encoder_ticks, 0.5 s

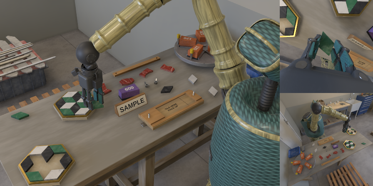R joints 158 16 22 107 -26 -59 70, 674 -156 185, 0 0 -100, -65 -76 0, 42. Torso joints 484. Base. Camera 437 870 1039, 4 -79 -62, -100 -4 0
3842,2230,2294,3270,1751,1373,2842,42,484,0,0,2048

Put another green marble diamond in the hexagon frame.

3845,2233,2292,3273,1750,1374,2840,37,484,3,0,2105
